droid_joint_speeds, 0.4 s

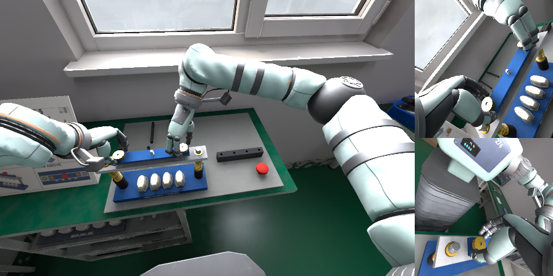R joints 92 38 -67 89 154 -98 -42, 421 2 204, 0 0 -100, -75 66 0, 32, tips 12 17 105, 20 61 105, 5 61 105. L joints 82 79 -64 140 87 -84 94, 420 167 203, 0 0 -100, -96 28 0, 31, tips 12 -18 104, 20 -61 105, 5 -62 105. Torso joints 228. Base. Head -9 41. Camera 150 -12 549, 64 -12 -76, -16 -99 2

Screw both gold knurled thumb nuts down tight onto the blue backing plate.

[-0.01, 0.01, 0.00, 0.02, -0.02, 0.03, 0.02, 0.72, 0.000, 0.014, 0.000, 0.000, -0.009, 0.000, 0.000, -0.014, 0.000, -0.02, 0.01, 0.01, -0.01, 0.00, 0.04, -0.06, 0.72, 0.000, -0.009, 0.002, 0.000, 0.011, 0.000, 0.000, 0.011, 0.000, 0.000, 0.000, 0.000, 0.000, 0.00, 0.00]
